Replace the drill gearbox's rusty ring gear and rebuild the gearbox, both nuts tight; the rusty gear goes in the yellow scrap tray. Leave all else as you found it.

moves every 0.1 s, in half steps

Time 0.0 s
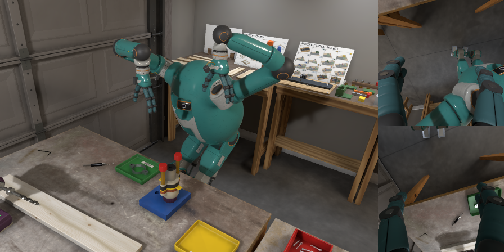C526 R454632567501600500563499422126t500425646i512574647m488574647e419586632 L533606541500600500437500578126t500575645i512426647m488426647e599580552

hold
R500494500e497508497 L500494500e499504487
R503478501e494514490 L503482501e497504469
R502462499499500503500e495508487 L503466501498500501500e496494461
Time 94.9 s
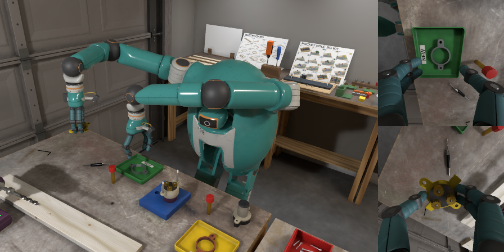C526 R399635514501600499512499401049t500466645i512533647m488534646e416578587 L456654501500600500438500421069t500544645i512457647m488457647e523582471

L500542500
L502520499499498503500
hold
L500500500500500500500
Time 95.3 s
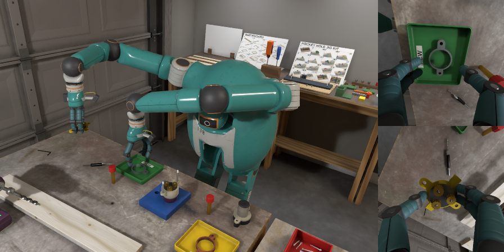C526 R399635514501600499512499401049t500466645i512533647m488534646e416578587 L456662501499600500442500418069t500544645i512457647m488457647e522585471

hold
hold
L500510500
L500524500
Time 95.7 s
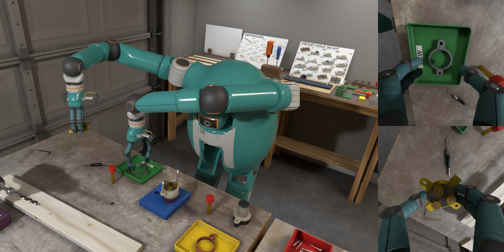C526 R399635514501600499512499401049t500466645i512533647m488534646e416578587 L456662501499600500442500418069t500544645i512457647m488457647e522585471

L500538500
L500544500499500498500
L500538500
L500526500t500496500i500504500m500504500
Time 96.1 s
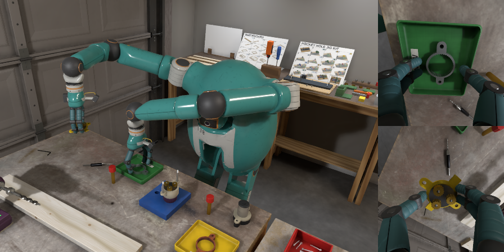C526 R399635514501600499512499401049t500466645i512533647m488534646e416578587 L456671502501600500442500418069t500544645i512457647m488457647e521591472

L502512499t500488500i500512500m500512500
Lt500488500m500512500
L500502500t500490500i500512500m500512500
Lt500497499i500503499m500503499
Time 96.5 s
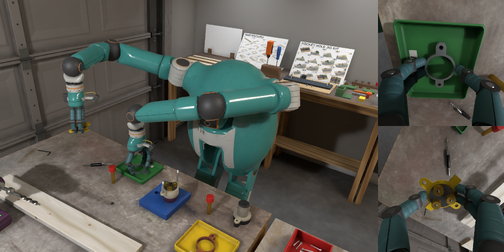C526 R399635514501600499512499401049t500466645i512533647m488534646e417578587 L456673502501600500442500418052t500535646i512466647m488465647e521591472

Lt500490497i500506498m500507498
Lt500484495i500511497m500511497
Lt500484496m500512498
Lt500484497i500514498m500514498
L499498498
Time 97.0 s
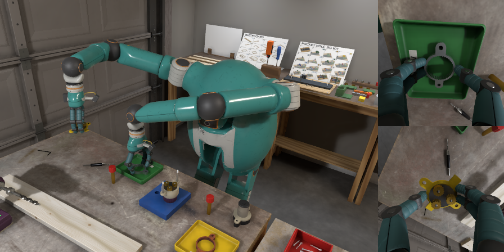C526 R399635514501600499512499401049t500466645i512533647m488534646e416578587 L456673502501600500442500418050t500533645i512465646m488465646e521592472

L499488498
L500474500i500513498
L501456502500508500500
L500440500500516500500
